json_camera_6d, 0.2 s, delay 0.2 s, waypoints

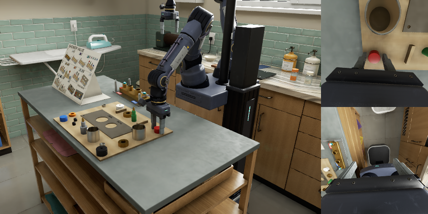R 58 -482 1729, -1 92 38, 76 -24 60, 110. L -12 94 1181, -2 92 38, -60 -32 74, 48. Base. Camera 563, 1 -92 -38
{"right": {"position": [0.058, -0.482, 1.729], "rotation": [-0.649, -0.297, 0.701, 0.761, -0.242, 0.602], "gripper": 0.110}, "left": {"position": [-0.012, 0.094, 1.181], "rotation": [-0.803, 0.217, -0.555, -0.596, -0.318, 0.737], "gripper": 0.048}, "base": [0.000, 0.000, 0.000]}

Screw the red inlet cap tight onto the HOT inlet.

{"right": {"position": [0.057, -0.482, 1.730], "rotation": [-0.649, -0.297, 0.700, 0.761, -0.241, 0.602], "gripper": 0.110}, "left": {"position": [-0.012, 0.094, 1.180], "rotation": [-0.805, 0.219, -0.551, -0.593, -0.315, 0.741], "gripper": 0.024}, "base": [0.001, 0.000, 0.000]}
